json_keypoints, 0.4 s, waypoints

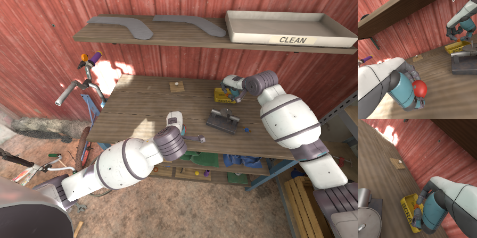R 846 -60 879, 29 -3 -96, 68 71 19, 5, tips 24 38 134, 27 72 136, 9 55 81. L 560 132 858, 29 -5 -95, -86 -45 -24, 50, tips 22 -22 153, 34 -92 155, 9 -93 154. Base. Camera 186 22 1439, 59 18 -79, 29 -96 0
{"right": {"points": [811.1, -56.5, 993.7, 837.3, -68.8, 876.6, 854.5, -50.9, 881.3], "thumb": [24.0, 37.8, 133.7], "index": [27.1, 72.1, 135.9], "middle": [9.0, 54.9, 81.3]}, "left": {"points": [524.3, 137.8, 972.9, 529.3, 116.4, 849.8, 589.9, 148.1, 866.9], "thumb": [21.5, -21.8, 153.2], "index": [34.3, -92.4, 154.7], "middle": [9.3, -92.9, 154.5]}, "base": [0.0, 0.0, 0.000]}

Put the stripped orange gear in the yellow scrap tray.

{"right": {"points": [850.4, -43.8, 972.9, 882.8, -62.1, 858.4, 892.0, -44.4, 859.9], "thumb": [24.4, 42.0, 132.1], "index": [27.9, 67.5, 133.7], "middle": [8.9, 54.5, 81.9]}, "left": {"points": [524.5, 138.0, 973.1, 535.9, 119.9, 851.9, 583.6, 144.8, 865.3], "thumb": [24.5, -47.8, 148.2], "index": [32.7, -80.2, 152.6], "middle": [8.8, -80.3, 151.3]}, "base": [0.1, 0.1, 0.000]}
